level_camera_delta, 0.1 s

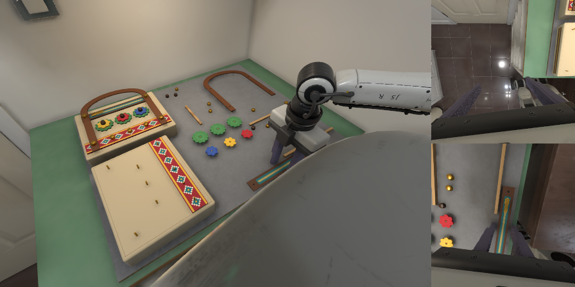R 183 467 333, 0 100 0, 54 0 -84, 44. L -430 243 -44, 0 100 0, 75 0 66, 128. Base. Head -41 48. Camera 490, 0 75 67, 100 0 0

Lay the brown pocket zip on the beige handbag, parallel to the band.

R500502500500500500500 L500500500 B500500500 E500500
